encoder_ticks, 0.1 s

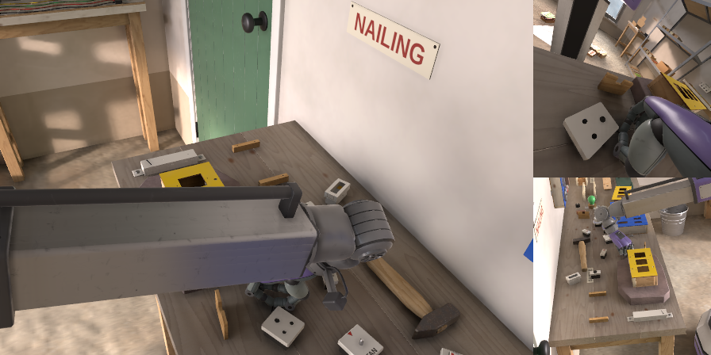R joints 6 77 286 23 -106 -141, 702 -6 -7, 0 0 -100, -72 70 0, 0, tips 18 42 102, 21 52 101, 7 32 77, -8 29 70, -17 31 62. Torso joints 690. Base. Camera 481 -378 601, 37 70 -62, 90 -44 3
2113,2920,286,2312,841,444,0,18,42,102,21,52,101,7,32,77,-8,29,70,-17,31,62,690,0,0,2048

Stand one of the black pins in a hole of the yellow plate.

2112,2919,286,2312,842,444,0,18,44,102,21,49,100,7,32,76,-8,29,69,-16,30,63,690,0,0,2048
